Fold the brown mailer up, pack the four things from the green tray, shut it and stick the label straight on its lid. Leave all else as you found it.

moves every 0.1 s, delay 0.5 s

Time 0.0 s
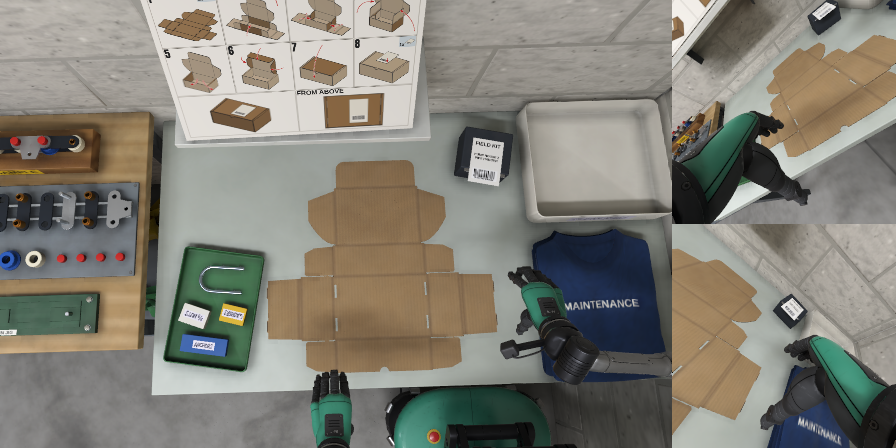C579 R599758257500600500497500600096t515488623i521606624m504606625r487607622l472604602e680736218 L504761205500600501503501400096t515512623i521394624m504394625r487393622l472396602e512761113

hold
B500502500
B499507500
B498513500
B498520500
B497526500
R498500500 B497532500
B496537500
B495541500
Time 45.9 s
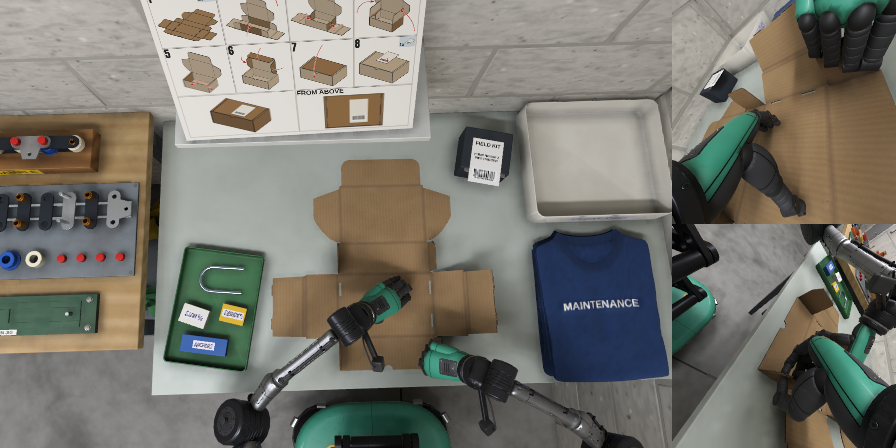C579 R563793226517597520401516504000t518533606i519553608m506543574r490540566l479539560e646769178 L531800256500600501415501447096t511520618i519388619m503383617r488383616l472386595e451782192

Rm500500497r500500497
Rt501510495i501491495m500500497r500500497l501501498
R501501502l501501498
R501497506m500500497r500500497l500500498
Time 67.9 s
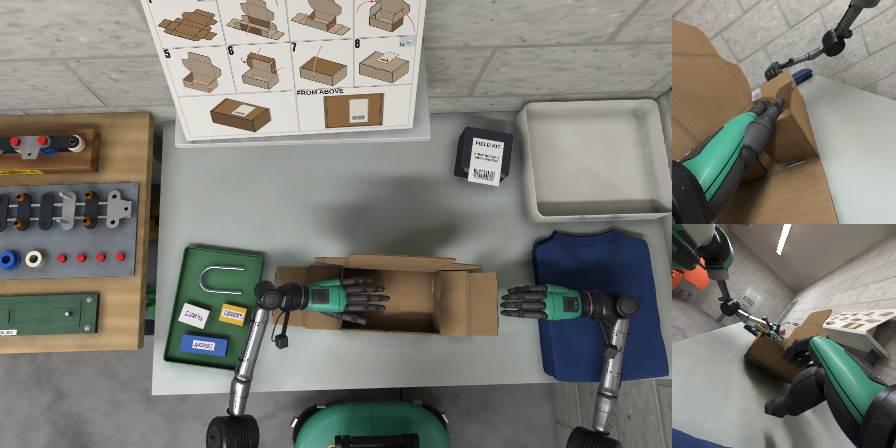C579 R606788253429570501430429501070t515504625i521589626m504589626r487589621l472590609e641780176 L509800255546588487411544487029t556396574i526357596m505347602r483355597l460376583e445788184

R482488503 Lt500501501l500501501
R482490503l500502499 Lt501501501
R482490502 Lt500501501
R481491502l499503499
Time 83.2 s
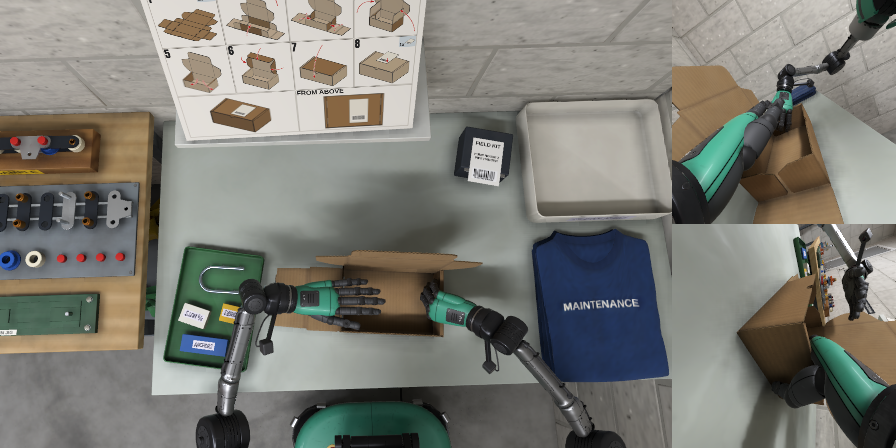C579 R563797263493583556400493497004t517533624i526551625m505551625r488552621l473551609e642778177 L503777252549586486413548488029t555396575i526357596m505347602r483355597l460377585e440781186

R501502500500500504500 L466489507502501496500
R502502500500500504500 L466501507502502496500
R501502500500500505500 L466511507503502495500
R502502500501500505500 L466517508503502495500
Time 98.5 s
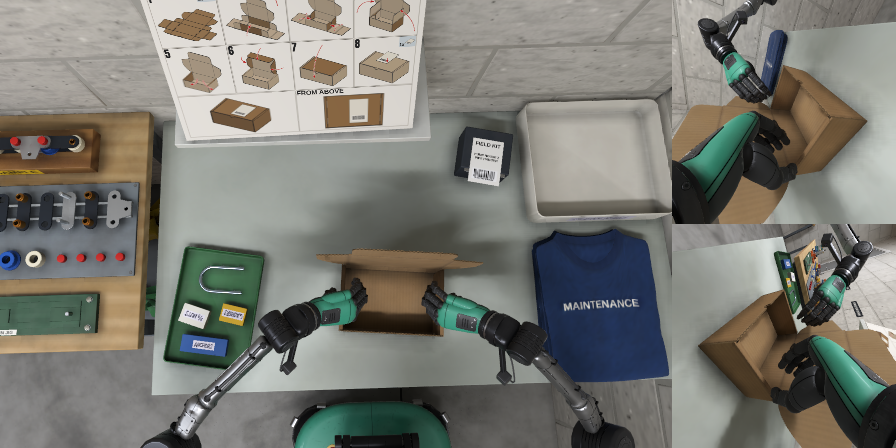C579 R563774260494583555400495497030t515524624i521569625m505569625r488570622l472572609e642770183 L505773263511582555401505512030t515476624i521431626m504431625r487431622l472428609e422752182

Lt500511502i499487502m501512492r501507496l501503499
Lt500523502i497474501m501522475r502522482l504518493
Lt500528500i495470498m502521461r503530460l507532475
Lt500526497i495477496m501513463r502520454l505529458
Li498488497l502513460
Li499496498m501501489r500500486l500502478
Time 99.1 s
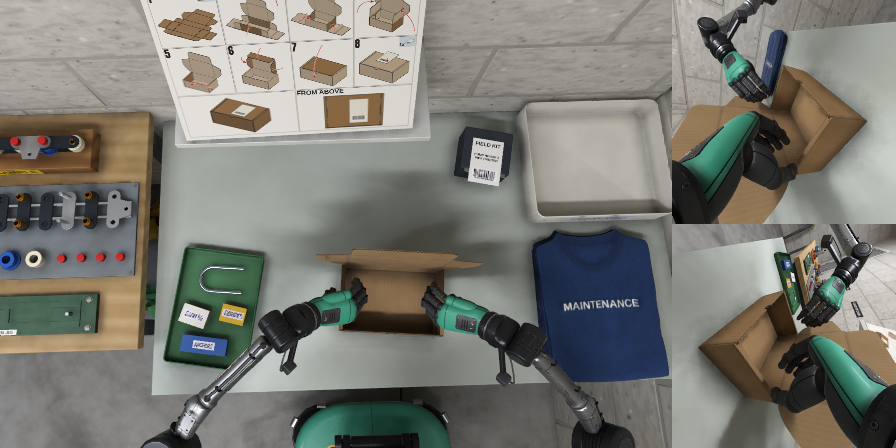C579 R563774259494583555400495497030t515524624i521569625m505569625r488570622l472572609e642770183 L505773263511582555401505512032t515477624i521429626m504432624r487431621l472428609e422752182

Lm500500494r500500497l500498493
R500499499 Lt500499500i499501500r500500496l500500497
R507491497 L490500498499495499500t500494501i499505500
R516481494t500498500i500502500m499502500r500502500l500502500 L475501497496487497500t500489501i500509500l500500498
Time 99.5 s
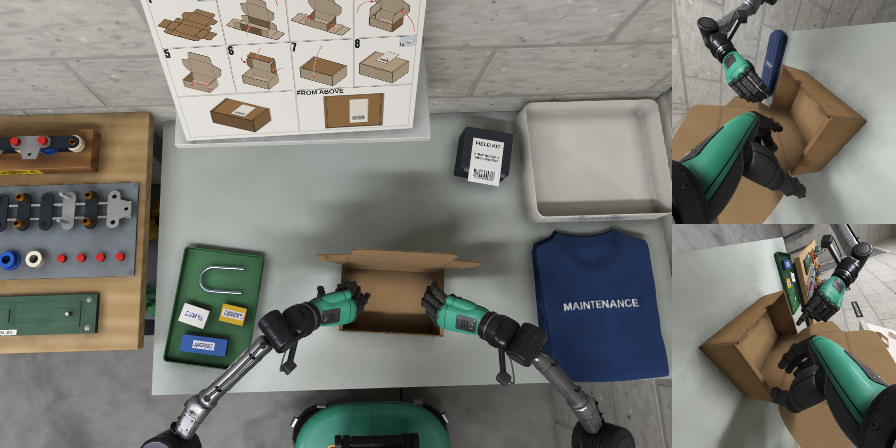C579 R563774259494583555400495497030t515524624i521569625m505569625r488570622l472572609e642770183 L505773263511582555401506512066t515508624i516397625m506456583r490461577l479462576e422752182

R517478495496500501500t500492500i500508500m499508500r500508500l500508500 L466501495495483496500t500486500i500508499
R514482499489501504500t500487500i500513500m500513500r500512500l500513500 L465501495495482495500t500487496i500505499
R510487504486501505500t500487500i500512500m500513500r500512500l501510500 L464502496495482495500t500488489i500507491
R507491506485501505500r500508500 L465502497495482496500t501488483i501511483
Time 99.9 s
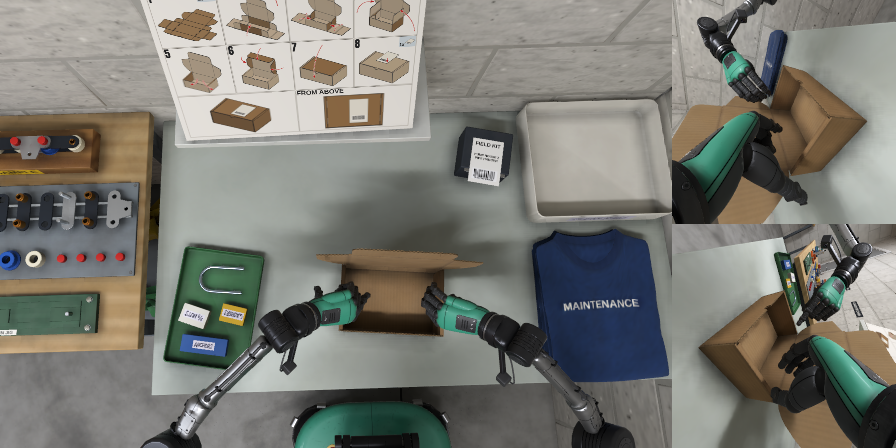C579 R563774259494583555400495497030t515524624i521569625m505569625r488570622l472572609e642770183 L505773263511583555401506511068t515511623i515400625m506456575r490460568l479461561e422752182

R505493507485501505500l500503500 L465502496494482496500t501491486i501511483
R505493507485501505500 L465501496494482496500t501489492i501509490
R505493507485501505500 L465501496495482496500t501489497i501510497
R505494507486501505500 L464501497495482496500t500494500i500505500
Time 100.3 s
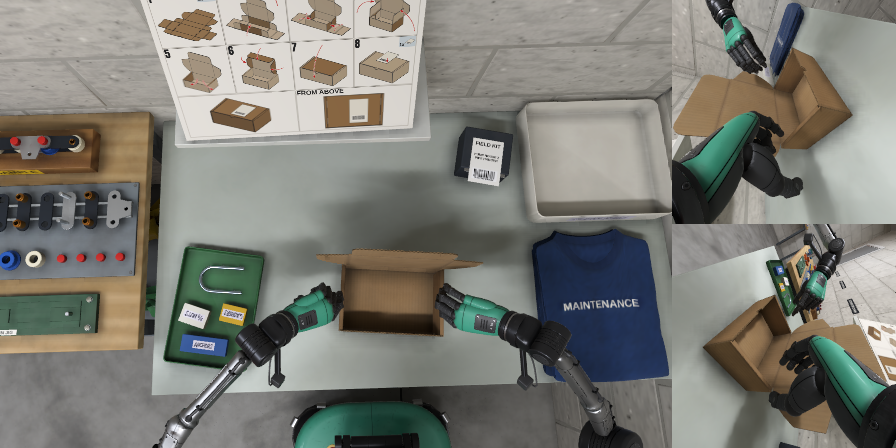C579 R570765257491588547400491499049t515515624i521579625m504579625r488579622l472582610e644767183 L490774261503586551402512485047t515495622i515410625m506456574r490460567l478461560e415751173

R503496505490501504500 L464501497495482495500t500495498i501504498m500500499r500500498l501500499
L464501496495483496500t499503500i500503500m501500500r500500499
L465501496495483496500t500501500i500504500m501500500
L465501496495482496500t500499501i500503501m500500501r500500501
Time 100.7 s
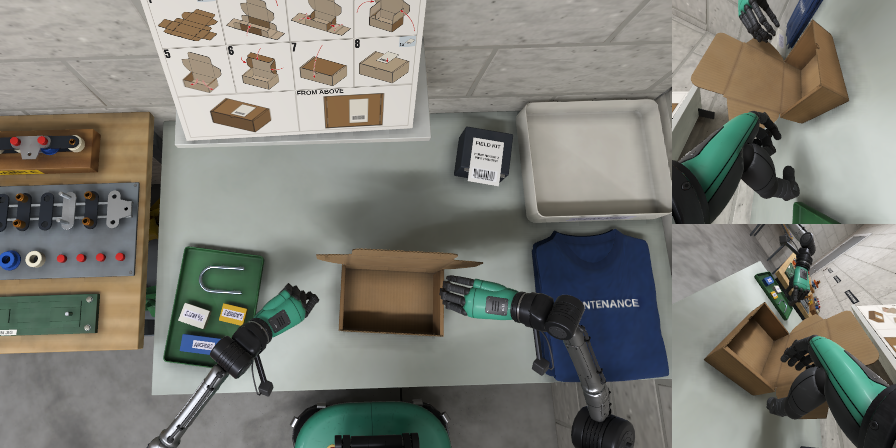C579 R572762260484595526402483503060t515509624i521584625m504585625r487584622l472587609e639765189 L474774259496590544411516458026t517481607i516424608m506456574r490460567l478461560e410748162

L464501496495482496500t501496500l500500501
L464501497495482496500t500498499i500503499m499500500
L464502497494482496500t501492497i502509496m500500497r500499498l500500498
L464502496494482496500t500499500i500499500m500500499r500499500l499500500
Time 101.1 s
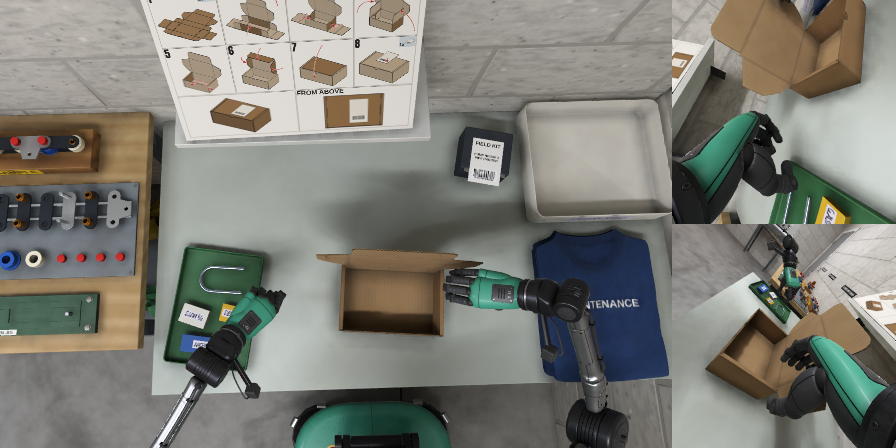C579 R572761261480597515402479506060t515509624i521584625m504585625r487584622l472587609e636763193 L458775257492593535426518435018t516477606i517431607m506456574r490460565l479461559e407745152

L464502496495482496500i499497501m500500501l500500501
L465503496495482496500i499495502r500500501l500500501
L467506497495483496500m500500501
L468508497496485496500
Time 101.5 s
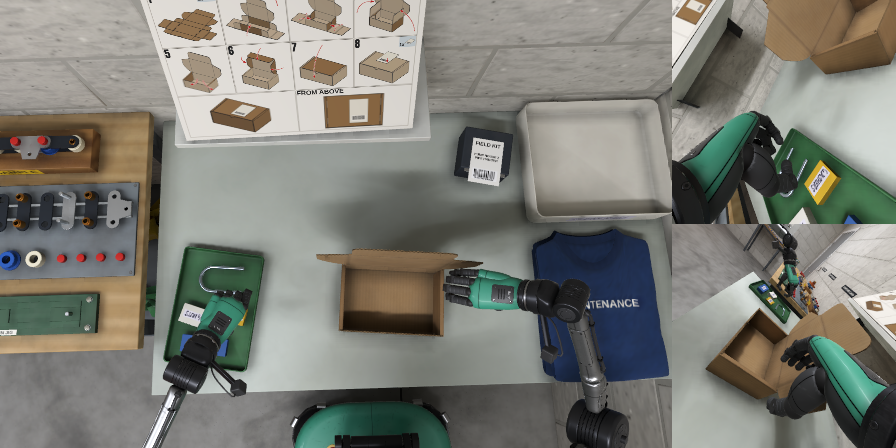C579 R572761261480597515402479506060t515509624i521584625m504585625r487584622l472587609e636763193 L443776255490596526448517416014t517474606i517434607m506456574r490460566l479461560e406742145

L468511497496485496500
L469512497496485497500
L470513497495485497500
L470513497495485497500
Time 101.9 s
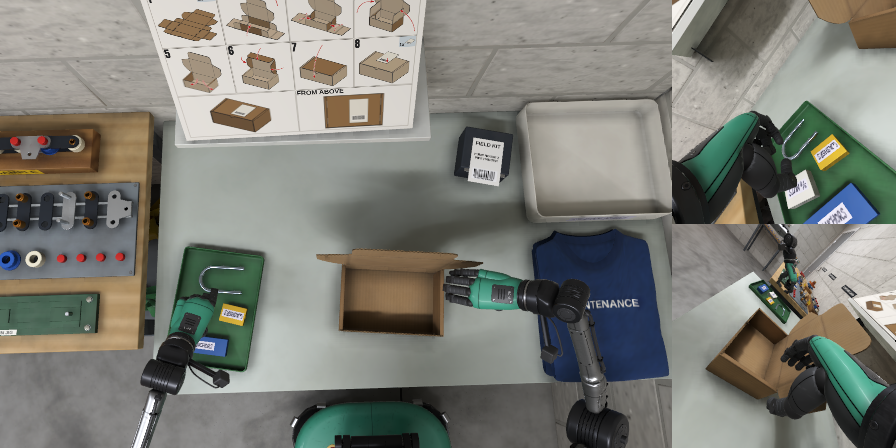C579 R572761261480597515402479506060t515509624i521584625m504585625r487584622l472587609e636763193 L427777253492598515473513404013t517473606i517433608m506457574r490459566l479461560e405740141

L470513497496485497500
L470513497496486497500
L479509498497490498500
L492503499
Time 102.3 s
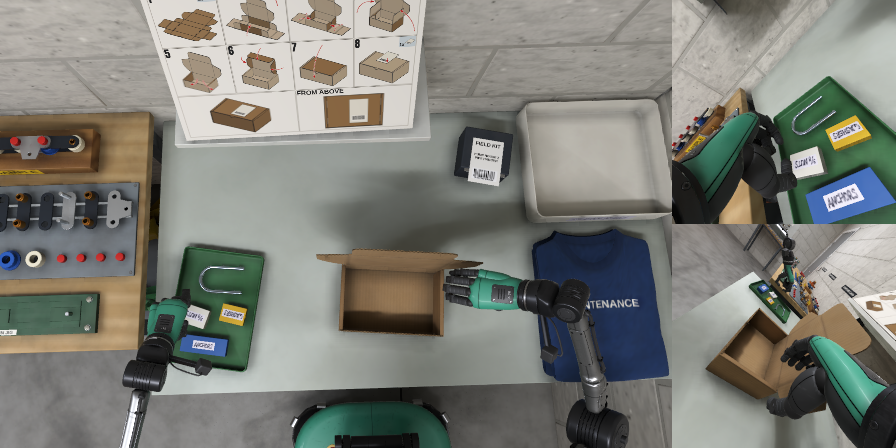C579 R572761261480597515402479506060t515509624i521584625m504585625r487584622l472587609e636764193 L413782251495600508496507400014t517473606i517433608m506457574r490459566l479461560e405740140

L499500499500499500500
hold
hold
hold
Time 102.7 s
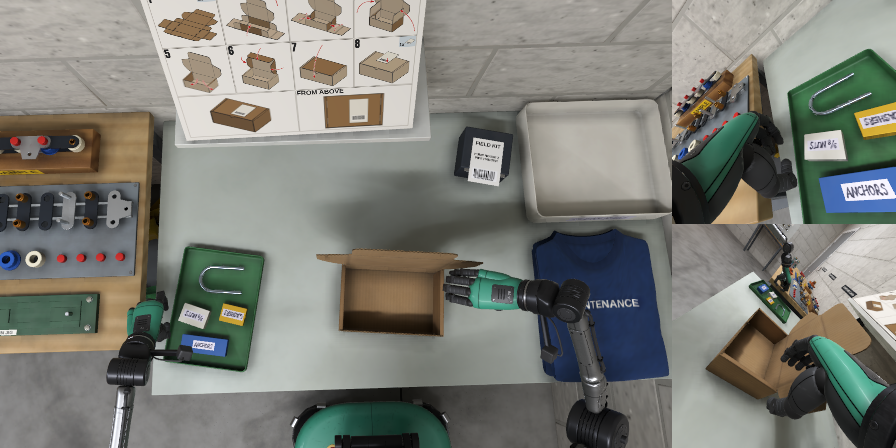C579 R572761261480597515402479506060t515509624i521584625m504585625r487584622l472587609e636764193 L401788249500600500518501402014t517473606i517433608m506457574r490459566l479461560e405741141

hold
R501499500 L500499500
hold
R500499500
hold
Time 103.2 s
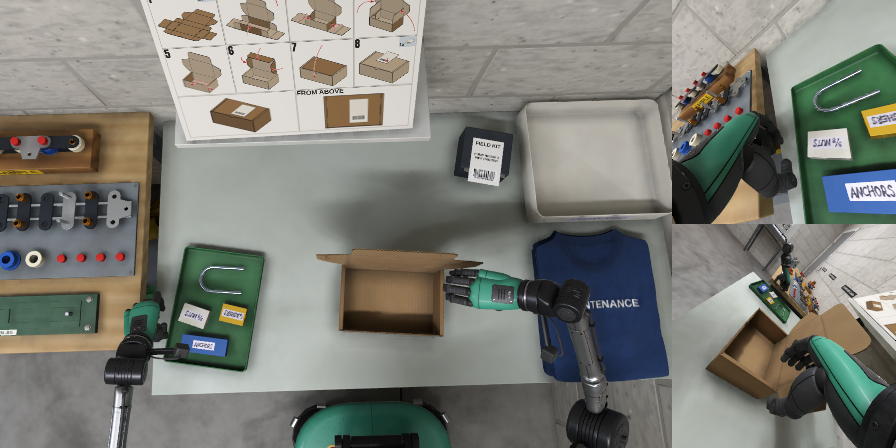C579 R572761261480597515402479506060t515509624i521584625m504585625r487584622l472587609e636763193 L400788249500600500520500402014t517473606i517433608m506457574r490459566l479461560e405741141

hold
B500501498
B501503487
B503507469
B504511453
B505513443
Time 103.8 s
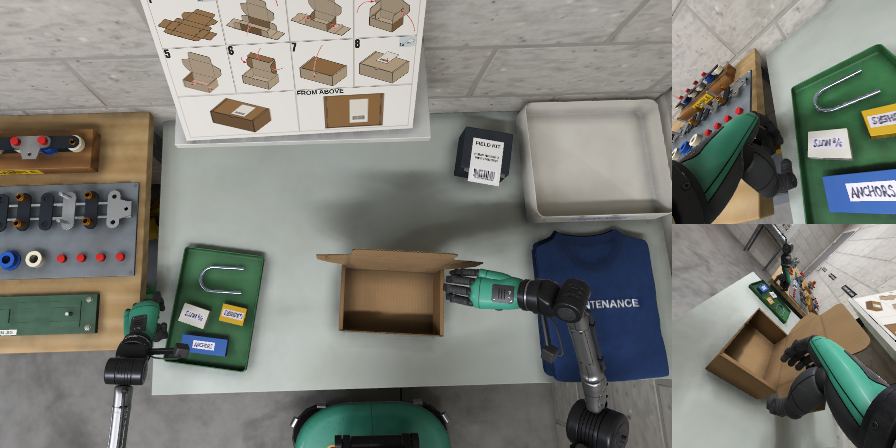C579 R573761261480597515402479506060t515509624i521584625m504585625r487584622l472587609e636763193 L400788249500600500520500402014t517473606i517433608m506457574r490459566l479461560e405741141

L500500500 B505513441
B505511447
B504509459
B502505477
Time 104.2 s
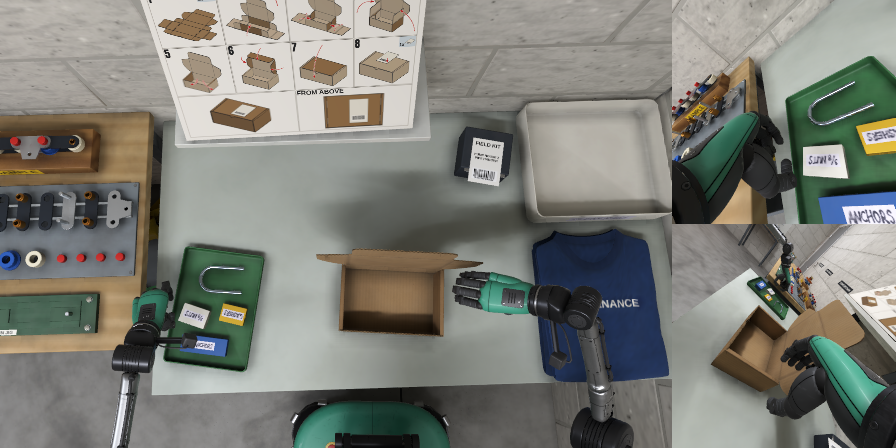C579 R579761259481597516403479512060t515509624i521584625m504585625r487585622l472587609e638763189 L406788258500600500514500401014t517473606i517433608m506457574r490459566l479461560e405741147

hold
hold
hold
hold
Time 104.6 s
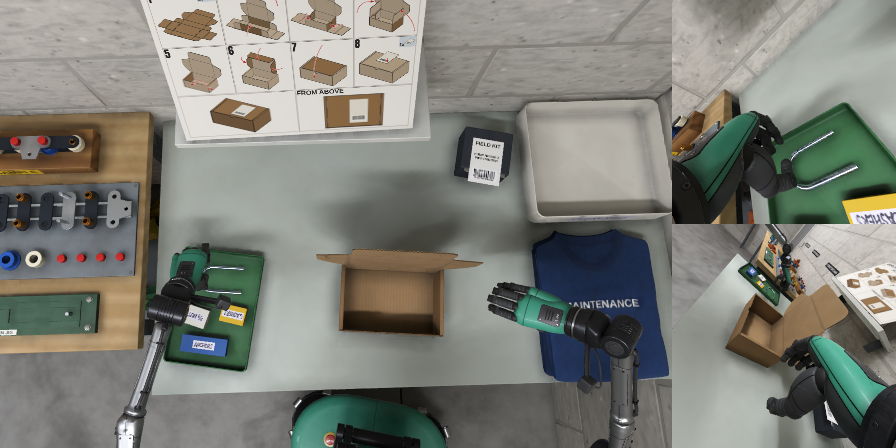C579 R597761252484597519406479528060t515509624i521584625m504585625r487585622l472587609e643763172 L426788280500600500497500400014t517473606i517433608m506457574r490459566l479461560e406741171

hold
hold
hold
L499507483
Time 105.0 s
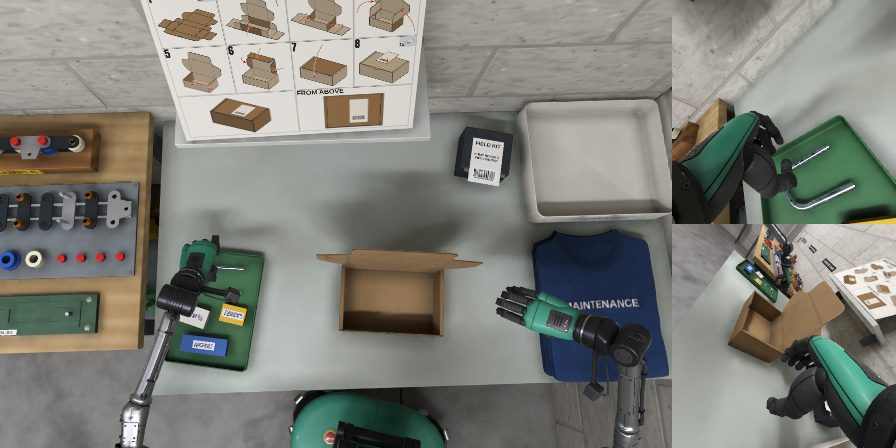C579 R599761250484597520407479531060t515509624i521584625m504585625r487585622l472587609e643763168 L429788282500600500495500400014t517473606i517433608m506457574r490459566l479461560e407741176

L497515467
L495518461
L496518464
L498520477
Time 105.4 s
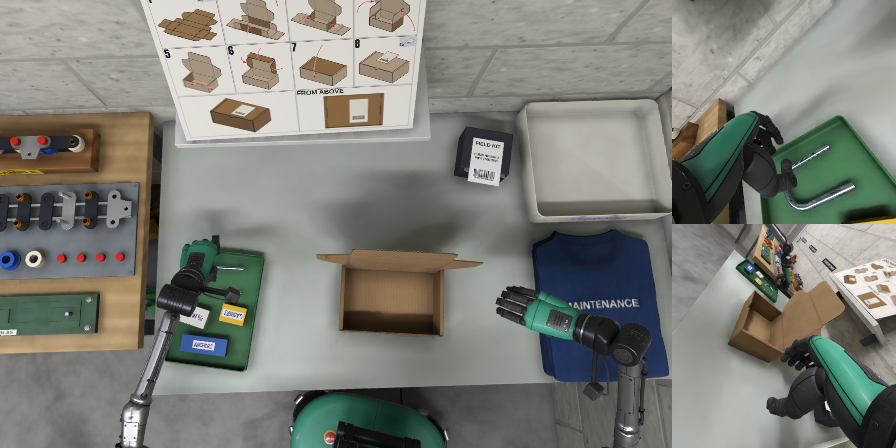C579 R599761251484597520407479531060t515509624i521584625m504585625r487585622l472587609e643763168 L429788282500600500495500400014t517473606i517433608m506457574r490459566l479461560e407741176

L499522492
L500518500
L500511501
hold
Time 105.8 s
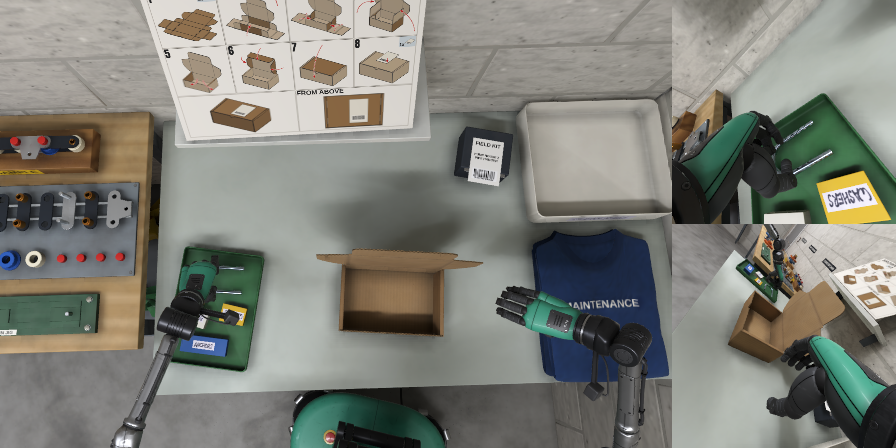C579 R599761250484597520407479531060t515509624i521584625m504585625r487585622l472587609e643763169 L427794269500600501495501400014t517473606i517433608m506457574r490459566l479461560e405735166

L500504499
hold
Lt501500501
Lt501498501i500501502
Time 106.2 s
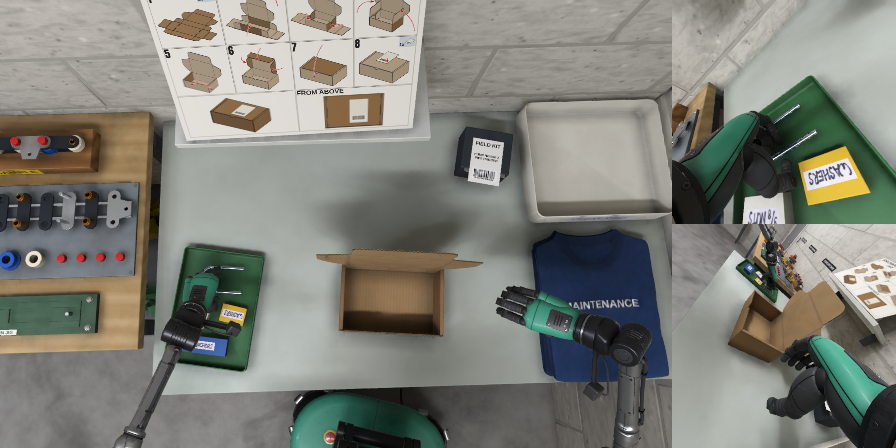C579 R599761251484597519407479531060t515509624i521584625m504585625r487585622l472587609e643763168 L427802266500600501494501400013t517473606i518434607m506457574r490459566l479461560e405732162

L500503499t501496501i500504502
L500502500i500504501
Lt500496500i500504501
Li501504501
Li501504501
Lt500498500i500504501
L500502499t500497500i500505500
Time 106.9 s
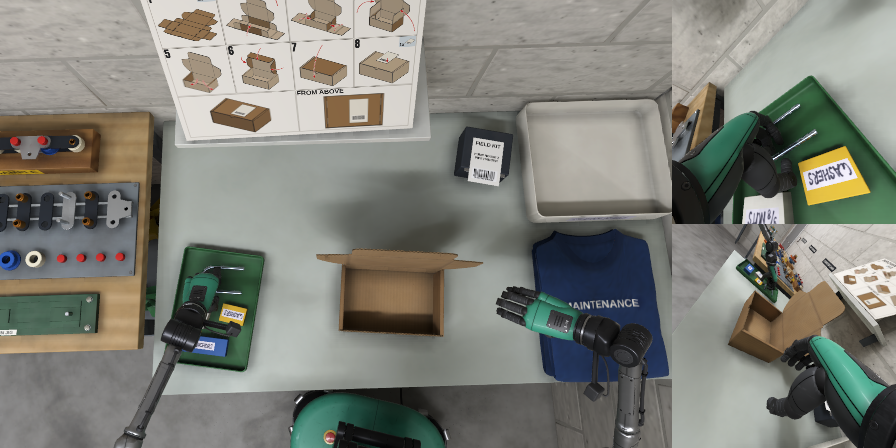C579 R599761250484597520407479531060t515509624i521584625m504585625r487585622l472587609e643763168 L427802266500600501494501400011t517472606i518434607m506457574r490460566l479461560e405732162

L499498499t500497500
L500492499t500497500i500504501
L503481500t500497500i500499500
L506473499t500497500i500499500
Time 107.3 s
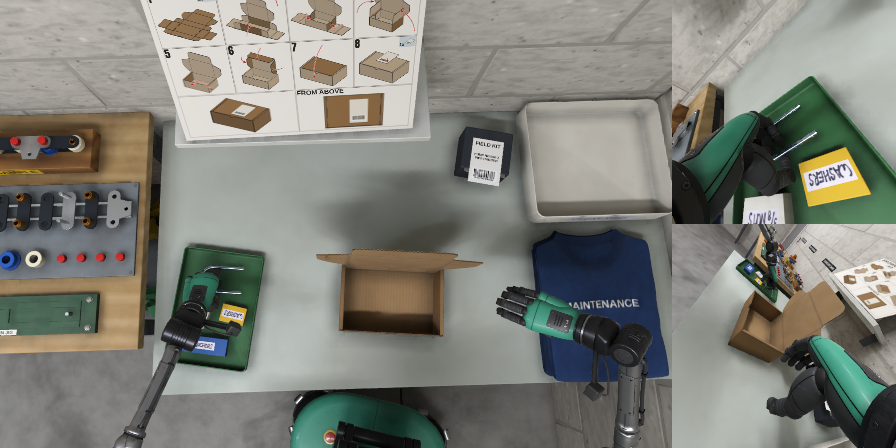C579 R599761250484597520407479531060t515509624i521584625m504585625r487585622l472587609e643763168 L427802266500600501494501400005t517468606i518439607m506457574r490459566l479461560e405732162

L512470499t500497500
L519471499t500497500
L525474499t500496500
L530477499t500496500
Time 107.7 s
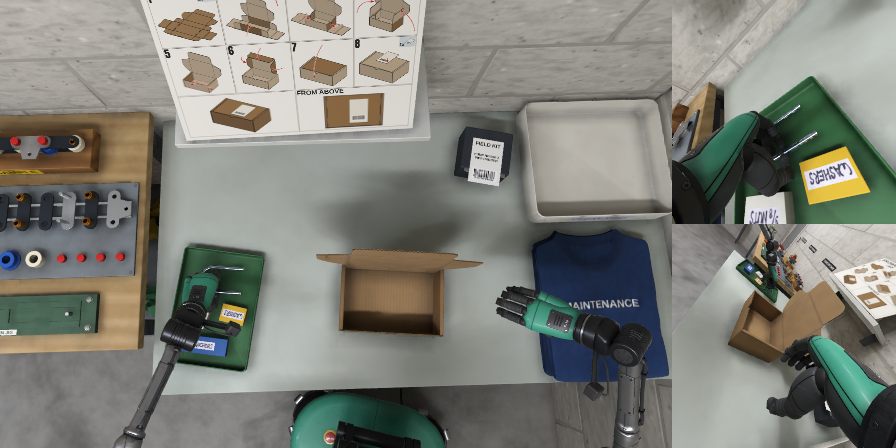C579 R599761251484597520407479531060t515509624i521584625m504585625r487585622l472587609e643763168 L427801266500600500494500400000t517465607i519444608m506457574r490460566l479461560e405732162

L534481499t500499499i500503499
L537485499t501493495i501509496m500500497r500500498l500500498
L539489498t502488491i503514492r500500497l501500497
L541491498t502487491i503513492m500500497
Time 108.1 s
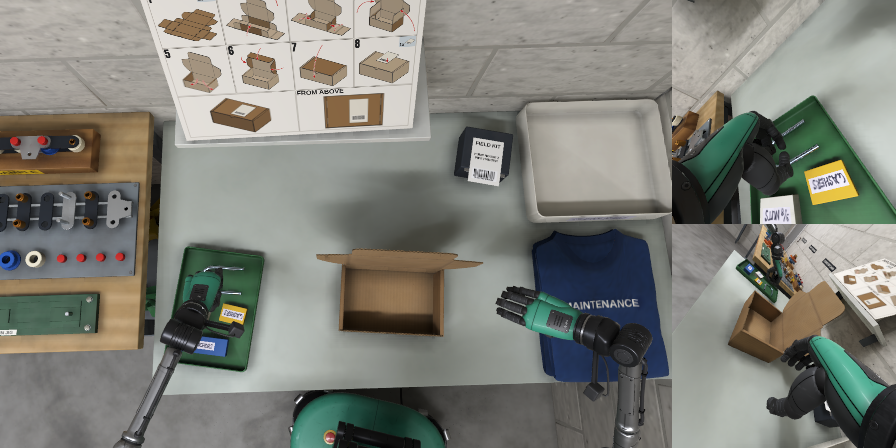C579 R599761250484597520407479531060t515509624i521584625m504585625r487585622l472587609e643763168 L432789265500600500494500400000t517461607i519443608m506457574r490460566l479461560e405731161

L541491498t502491495i502508496m500500497r500500497l501499497
L541492498t501496497i501504498m500500497r500500497
L543493498t500501500i499499501m500500497l500500498
L544495497m500500497r500500497l500500498
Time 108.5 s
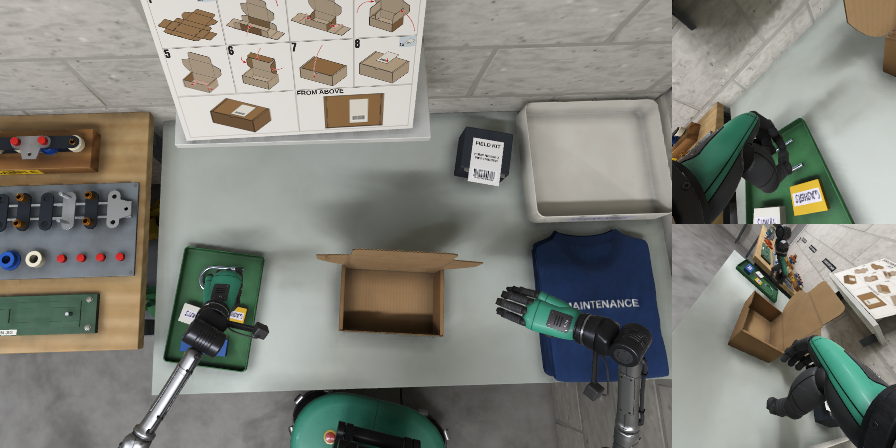C579 R599761251484597520407479531060t515509624i521584625m504585625r487585622l472587609e643763168 L447780265500600500494500400000t517458606i519445607m506457574r490460566l478461559e405733166

L546497495500500501500m500500497l500499498e517517536
L549500493m500499499r499499499l500499499e521515538
L551501491t501494497i501505497l500500501
L552503490t501488493i502511493l500500501
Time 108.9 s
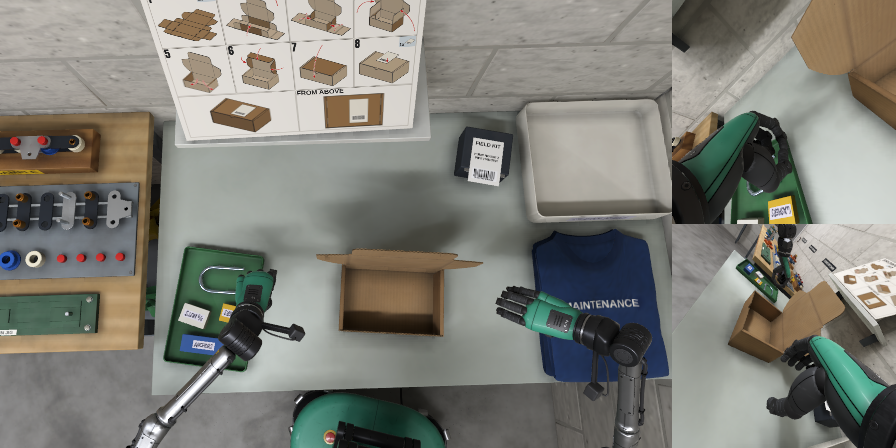C579 R599761251485597520407479531060t515509624i521584625m504585625r487585622l472587609e643763168 L465777264500600500494500400000t518457605i522448606m506457569r490460562l479460555e407740176

L552502491t501488493m500499497r500499498l500499498
L552503490t501493496i501506496m500500497
L552503490t500499499i500501500m500500497r500499497
L549503491t500501500i500499501m500500498r500499498l500499498
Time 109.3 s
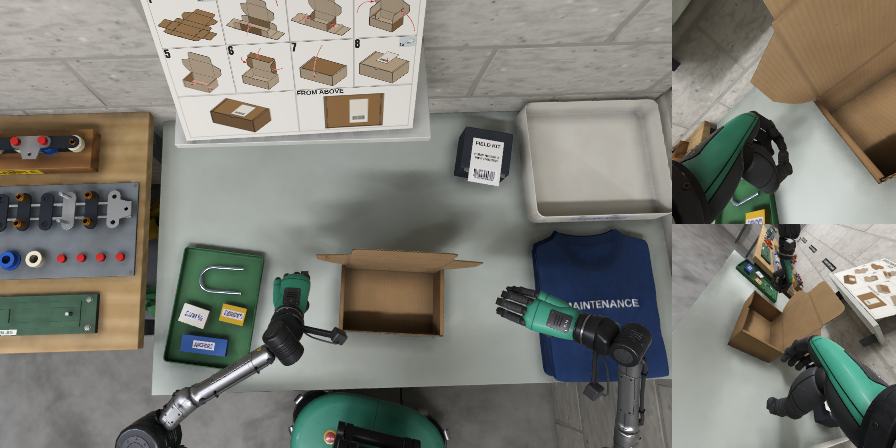C579 R599761251485597520407479531060t515509624i521584625m504585625r487585622l472587609e643763168 L485775262500600500495500400000t518459605i519446607m506456566r490459559l479459553e414747192

L531502494m500500501r500499500l501500500
Li500499500m500500503r500500502l501501502
Lt500497498i500502498m500501504r500501503l501502503
Lt501492495i501508495l500501502
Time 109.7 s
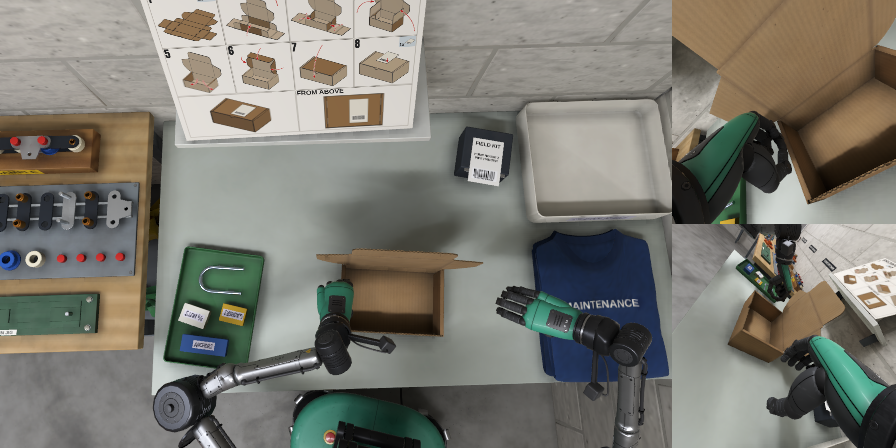C579 R599761251485597520407479531060t515509624i521584625m504585625r487585622l472587609e643763169 L508777258500600500495500400000t517457605i520447606m506455564r490458558l478459552e429754209

L498499500t502489494i502510494m500500501l500500501
L488494500t500499501i500501500m500500502r500500501l500500501
L474490500t498517509i498485507m500499504r500502503l500500503e476491486
L463490499500501500500t498533511i497473509m500500505r500503504l500500503e466489478
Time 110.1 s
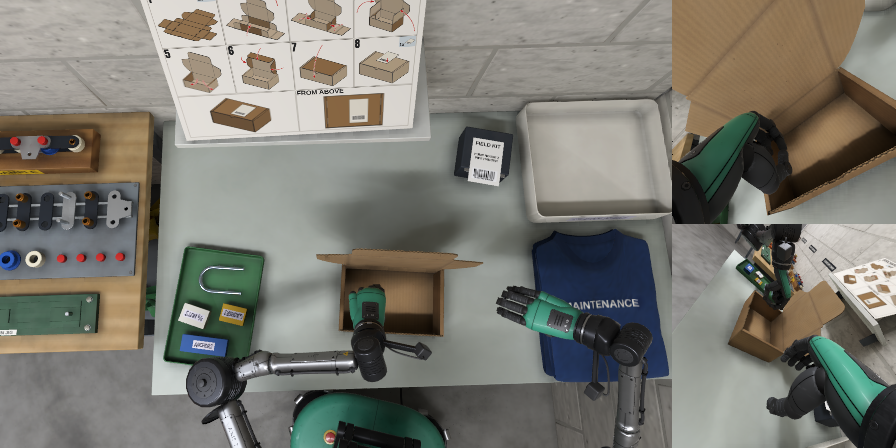C579 R599761251484597520407479531060t515509624i521584625m504585625r487585622l472587609e643763169 L522778256499600500495499400000t517459605i520446607m506456564r490458557l479459552e441757217

L458493499500503499500t496531509i496470509m500499504l500500503
L455497498500504500500t498517503i498481504m500501504r500500502
L453498498500504500500t499508500l500500502
L452498497500504500500t501503500r500499501
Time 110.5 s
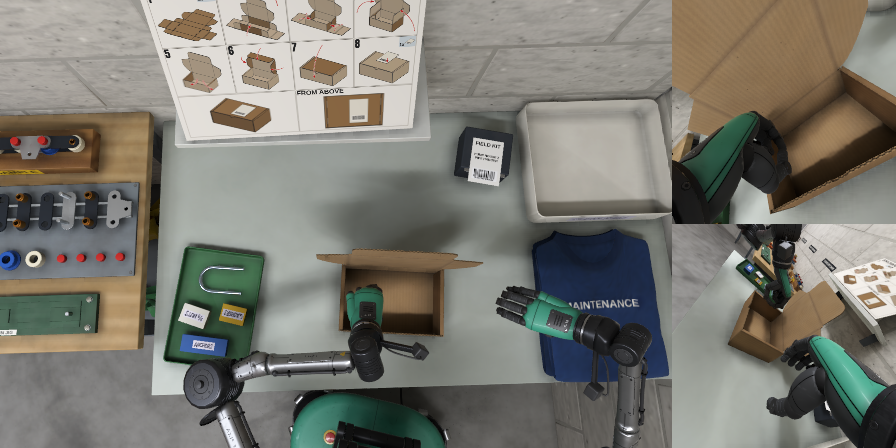C579 R599761251484597520407479531060t515509624i521584625m504585625r487585622l472587609e643764169 L520777256500600500494500400000t517458605i519446607m506456567r490459560l478460554e439757216

L451498497500504500500r500499501
L451498497499504500500t501500500i500501500r500499502l501501501
L451498498499504500500
L451499498500504500500
